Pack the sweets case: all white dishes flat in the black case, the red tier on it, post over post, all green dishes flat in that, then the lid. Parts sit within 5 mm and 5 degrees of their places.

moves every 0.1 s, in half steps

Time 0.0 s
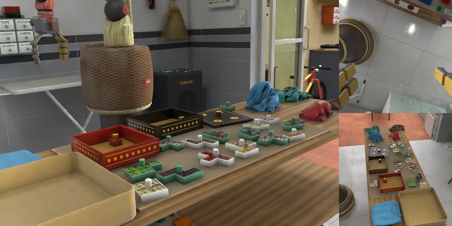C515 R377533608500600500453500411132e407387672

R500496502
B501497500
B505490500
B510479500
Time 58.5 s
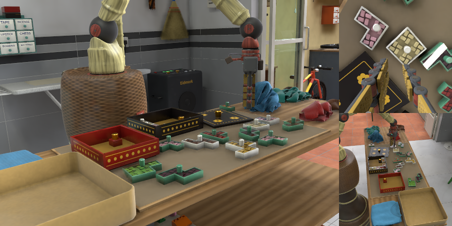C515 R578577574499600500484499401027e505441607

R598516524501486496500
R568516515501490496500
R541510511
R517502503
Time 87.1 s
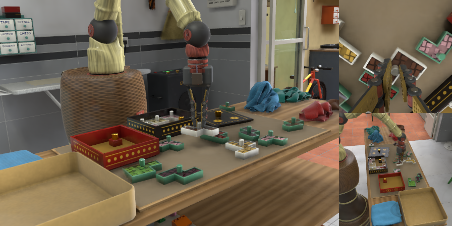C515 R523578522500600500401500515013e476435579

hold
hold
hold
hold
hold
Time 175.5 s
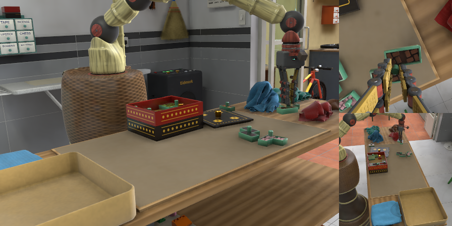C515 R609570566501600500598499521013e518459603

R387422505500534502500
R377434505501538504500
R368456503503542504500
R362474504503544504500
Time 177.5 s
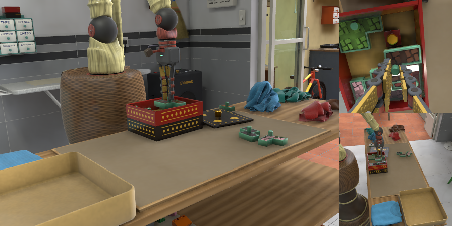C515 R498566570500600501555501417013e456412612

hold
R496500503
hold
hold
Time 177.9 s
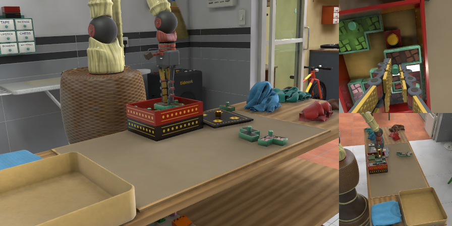C515 R498568571500600500555500417013e456413611

hold
hold
R500496500
R500496502
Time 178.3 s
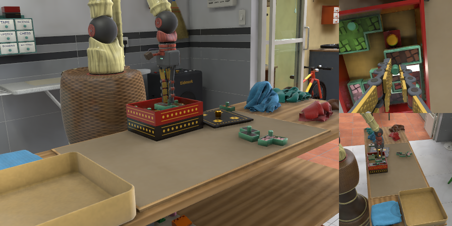C515 R499568570500600500555500417013e456413611

hold
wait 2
R496500501500502500500
R496502501
R496504501
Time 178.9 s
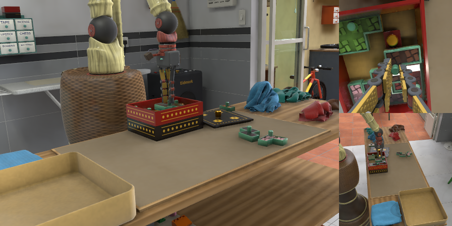C515 R498569571500600500554500416013e457413611

R498506500
R498508500
R500510500
R500510500
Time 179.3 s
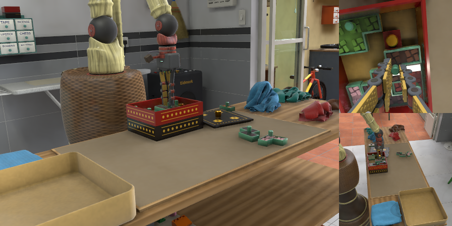C515 R498571570500600500554500416013e458414610

R500512500
R498510500
R498510500
R498506500
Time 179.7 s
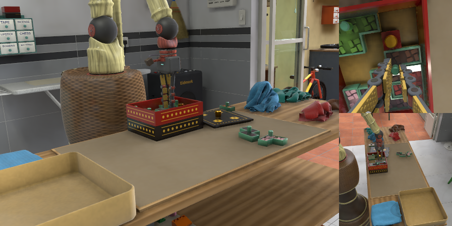C515 R499574570500600500554500416013e460416608

R498504500
hold
R498500500
hold
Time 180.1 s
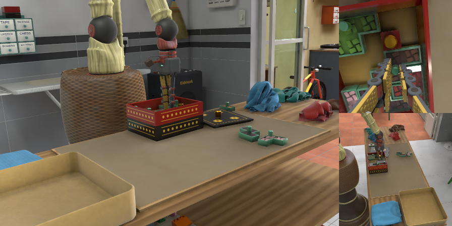C515 R499574570500600500554500416013e460416608

hold
R498500500500500500510
R498500500500500500505
hold
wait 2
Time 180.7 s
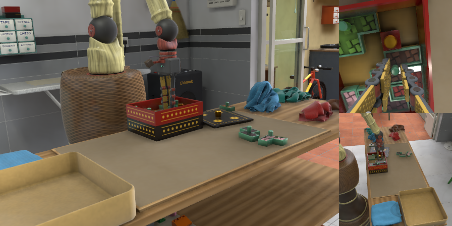C515 R499575570500600500554500416022e460417608

hold
hold
hold
hold
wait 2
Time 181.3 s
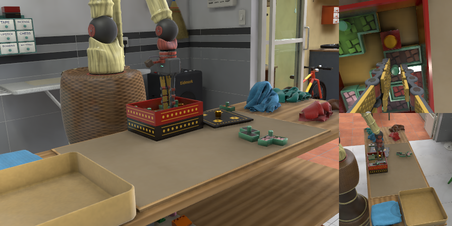C515 R499575570500600500554500416019e460416608

R498482500
R498468502500502500508
R503454504
R506454511
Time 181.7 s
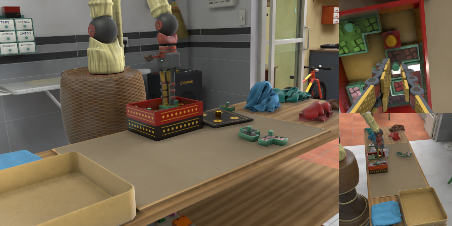C515 R499569571500600500554500416020e458414610

R526466528500502500500
R545486553500504500500
R568496579500508500500
R586496598500510500500
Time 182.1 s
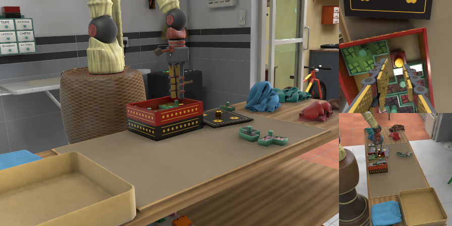C515 R509566582500600499550500413027e459412617

R594496610502512500500
R597496614502512498500
R597498614502512498500
R597498614502512498500
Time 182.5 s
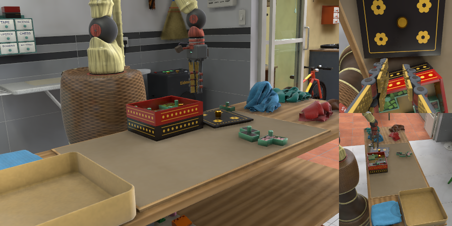C515 R530566605499600498543499409027e469413626

R597504614504512497500
R597510612504512497500
R597530612504512497500
R596548610504512497500
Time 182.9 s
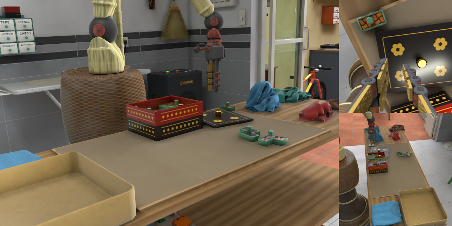C515 R550570628500600499535499406027e482419635

R587560604504510499500
R576556589502508498500
R553538563502506498500
R530516539504504497500
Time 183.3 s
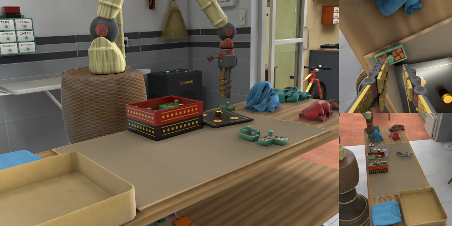C515 R564580645499600499529499404027e497430643

R513502516
R503498504
hold
R498498500500500498500
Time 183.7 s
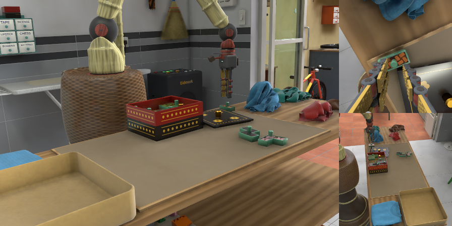C515 R565580646500600500529500404027e498431644

hold
hold
hold
hold
R495494497
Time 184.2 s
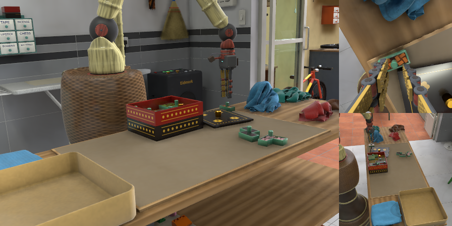C515 R565581646500600500529500404027e498431644

hold
hold
R498496498
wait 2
R498506500
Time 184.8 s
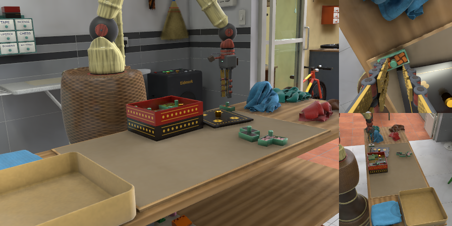C515 R565580646500600500529500404027e498431644

R499516504500502500500
R499526504
R498530502
R498528500
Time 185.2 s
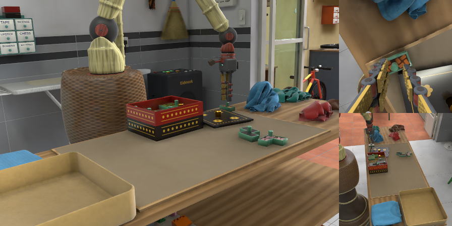C515 R566585647500600500528500404027e501434644

R498522498
R498514498
R496506499
R498500500
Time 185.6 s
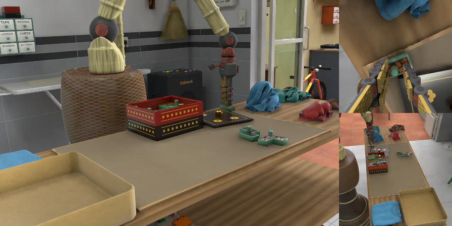C515 R566589647500600500528500404027e503437644

hold
R498496500500500500473
hold
hold
hold
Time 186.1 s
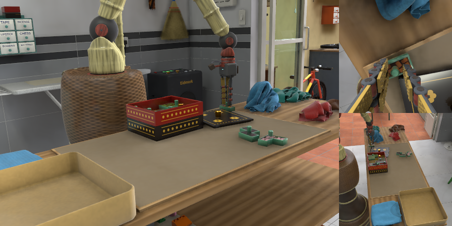C515 R566590647500600500528500404026e503437645

hold
hold
hold
hold
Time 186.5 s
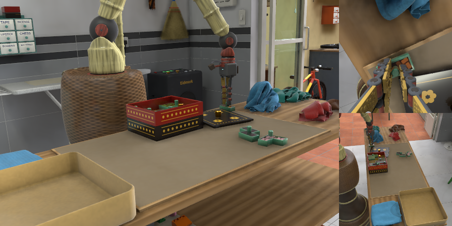C515 R566590647500600500528500404014e503437645

hold
R498486498
R498476498
R498460498
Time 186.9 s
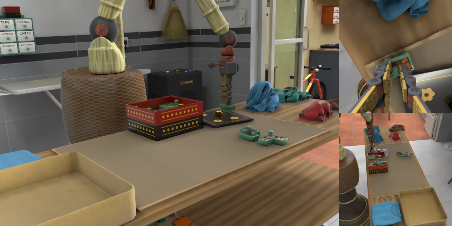C515 R566587647500600500528500404014e502435644

R496452499
R498452498
R498460500
R498476500
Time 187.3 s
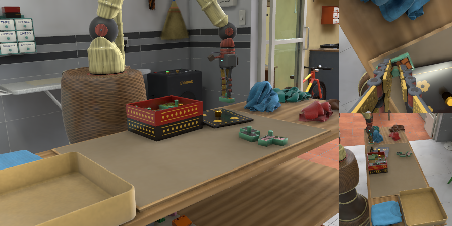C515 R565579647500600500528500404014e498430644

hold
hold
hold
R495480497
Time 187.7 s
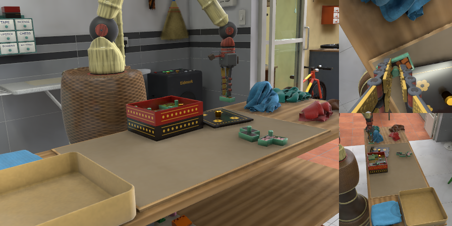C515 R566578647500600500528500404014e497430644

R488462492500504500500
R470436479500516500500
R447420465500528500500
R418414446500542500500
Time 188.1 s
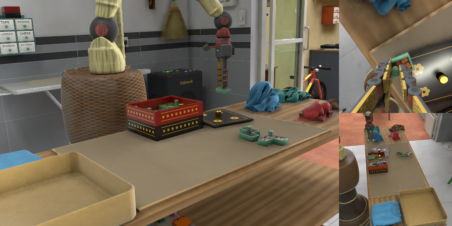C515 R559566642501600500515500401014e488422642

R397424432500552502500
R383450423500560502500
R381474419498562502500
R379490419498564502500
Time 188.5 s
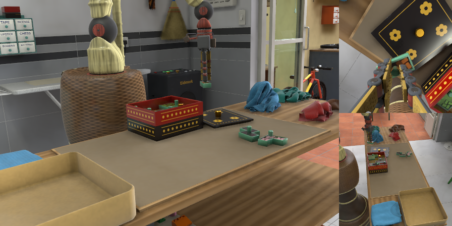C515 R535557626501600500473501404014e468410637

R379494419498564502500
R376498418498564502500
R374498418498564502500
R376498418498564502500
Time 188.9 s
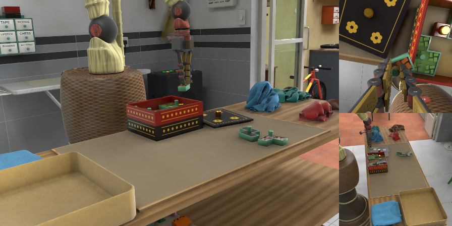C515 R511557610502600501434502425014e452406633

R377498420499562504500
R381498423499560504500
R390500427499556504500
R411506442496546503500
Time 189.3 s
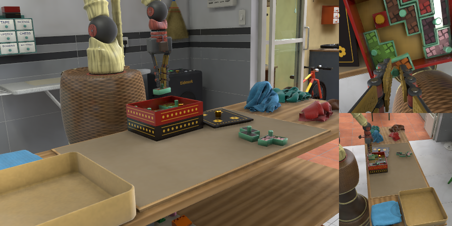C515 R488557595501600502409502458014e441404631

R435516459496532503500
R465534478496518503500
R484550491498508502500
R495546497
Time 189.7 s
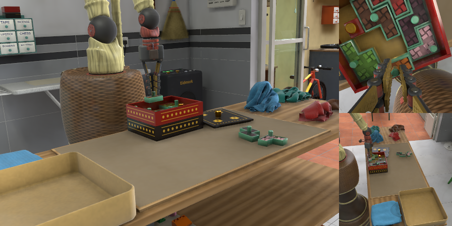C515 R482565590500600500405500468014e442406627

R498530498
R498512500
hold
R496498501500500500500
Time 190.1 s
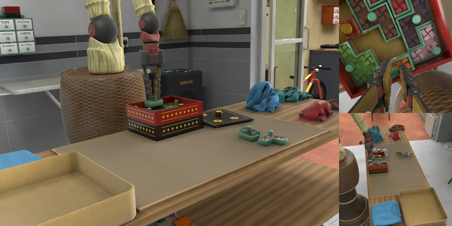C515 R482568590500600500405500468014e445408624

hold
hold
R498500502
R496502503
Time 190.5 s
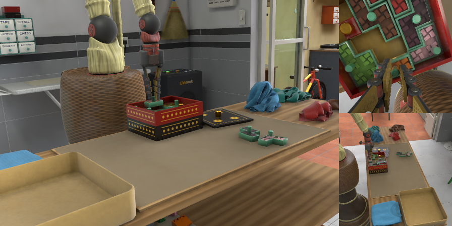C515 R482569590500600500405500468014e445408624

R496504503
R498506500
R498508500
R498510500
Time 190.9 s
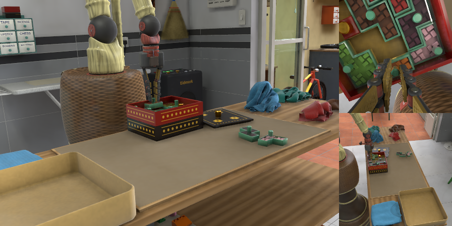C515 R482571591500600500405500468014e447409623

R496512501
R496512501
R496512501
R498510498
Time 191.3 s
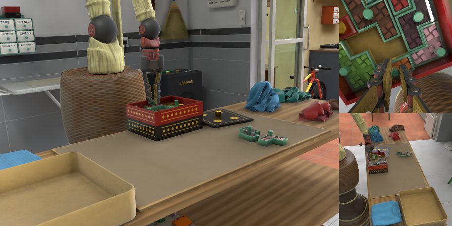C515 R482574591500600500405500468014e449410621

R496508501
R498504500
hold
hold
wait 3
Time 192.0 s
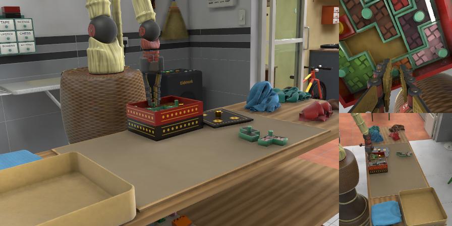C515 R482575591500600500405500468014e450411620

R498498502
hold
hold
hold
R498498500500500500510
R498498500500500500505
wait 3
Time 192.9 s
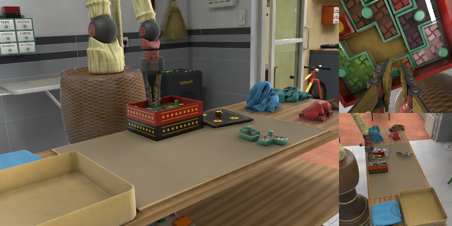C515 R482575591500600500405500468016e450411620

hold
R498498500
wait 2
R498484500
R498466500500500500508
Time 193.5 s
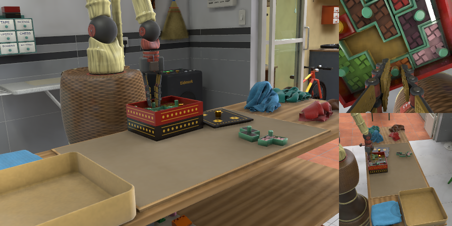C515 R482574591500600500405500468019e449411620

R502448498
R509442494
R531456482
R557476469500498500500
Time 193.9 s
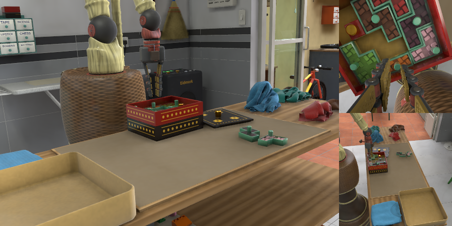C515 R484564589501600499405500468020e444406625

R588494451
R612498436500496500500
R623498432500496500500
R625498431500494498500
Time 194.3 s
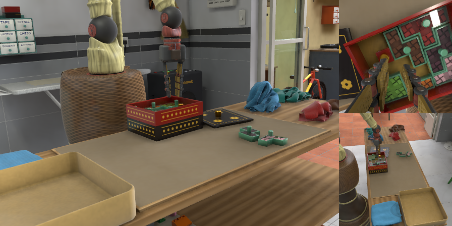C515 R506564578499600500406499466027e458411616

R627496431
R627498431500496498500
R627504429500496498500
R627518429499494496500
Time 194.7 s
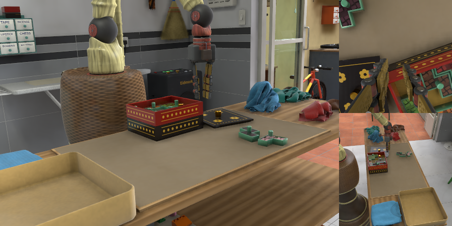C515 R532564563499600500407499463027e475420606

R627540429
R625556431499496496500
R616564435498496498500
R599558444497496496500
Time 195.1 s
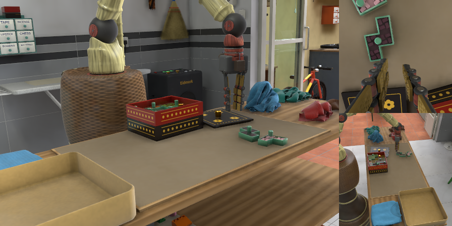C515 R559575549499600501408499460027e493439594

R570538462
R543516478
R519500490
R504496497
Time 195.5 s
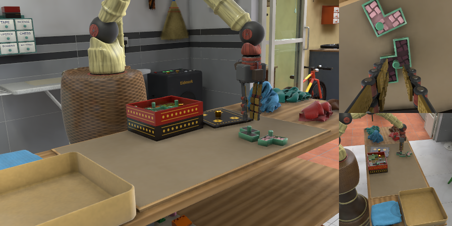C515 R570580543500600500409500459027e500448590

hold
hold
R496508501500498500500
R494516501
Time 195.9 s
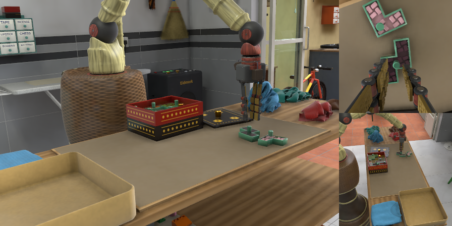C515 R570581543500600500409500459027e500448590

R492526502
R496528499
R496528501
R498522500
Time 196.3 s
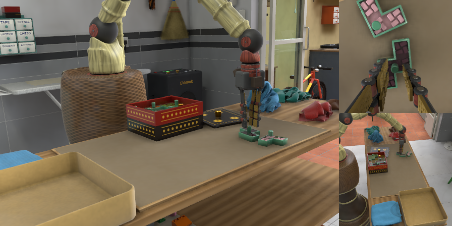C515 R569587543500600500409500459027e501452589

R498514502
R498504500
R498498500
R498498500500500500473
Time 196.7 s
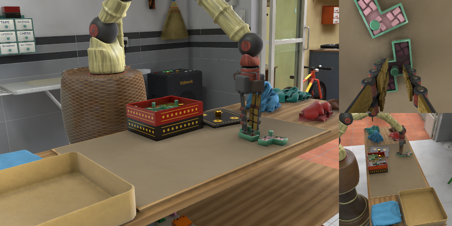C515 R569589543500600500409500459027e502453589

hold
hold
hold
hold
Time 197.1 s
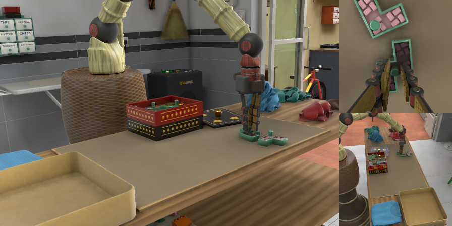C515 R569590543500600500409500459015e502454589

hold
hold
hold
R496494501
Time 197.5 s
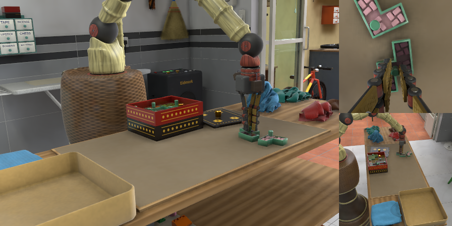C515 R569590543500600500409500459013e502454589

R498486500
R498474500
R498460500
R498450500
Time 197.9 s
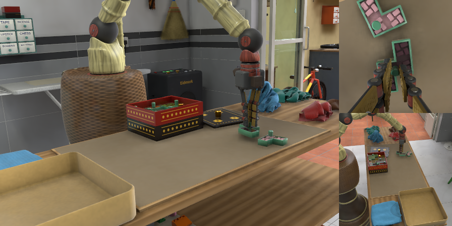C515 R569585543500600500409500459013e501451589

R498450500
R500458500
R498478502
R498490502
